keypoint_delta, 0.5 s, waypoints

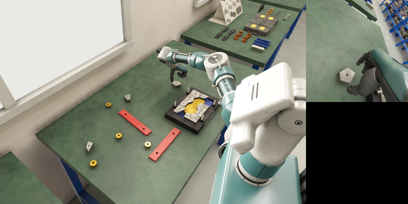R 166 789 1038, 1 100 -1, 87 0 49, 40, tips 15 9 125, 15 84 126, 7 44 74, -10 40 66, -21 39 60. Base. Camera 1696, 2 69 72, 100 -2 0

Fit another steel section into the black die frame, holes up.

R498503505495500498500500507t500500500i500500500m500500499r500500500l501500499 B500500500
